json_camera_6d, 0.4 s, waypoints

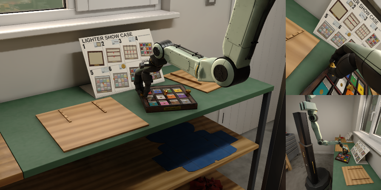R 3 -13 1485, -1 92 39, -51 -34 79, 15, tips 19 39 148, 31 74 149, 8 73 149, -13 50 69. Base. Camera 629, 1 -92 -40
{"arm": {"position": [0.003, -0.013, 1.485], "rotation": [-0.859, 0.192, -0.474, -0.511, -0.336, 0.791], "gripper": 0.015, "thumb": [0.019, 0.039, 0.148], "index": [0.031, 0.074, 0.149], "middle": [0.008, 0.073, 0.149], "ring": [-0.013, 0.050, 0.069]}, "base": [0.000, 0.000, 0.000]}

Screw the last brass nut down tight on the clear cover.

{"arm": {"position": [0.001, -0.014, 1.485], "rotation": [-0.997, 0.030, -0.076, -0.082, -0.392, 0.916], "gripper": 0.000, "thumb": [0.022, 0.055, 0.143], "index": [0.029, 0.068, 0.147], "middle": [0.008, 0.067, 0.146], "ring": [-0.014, 0.052, 0.067]}, "base": [0.000, 0.000, 0.000]}
